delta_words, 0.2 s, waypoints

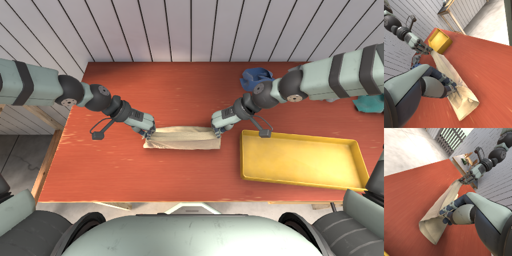R 91 547 268, 0 100 -6, -100 0 0, 0, tips 11 46 101, 19 43 106, 4 31 101, -11 38 102. L -149 559 267, 0 100 -6, -100 0 1, 0, tips 12 -35 104, 19 -42 106, 3 -39 106, -11 -38 102. Base. Head 0 62. Camera 1517, 0 88 47, 100 0 0

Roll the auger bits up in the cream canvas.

R down 3 away 15 tipnear 2t508528479i494474485m500495498r500500500 L down 2 away 14 tipnear 1 open 1t507462473i496526484m502513492r500499500 B500500500 E501499
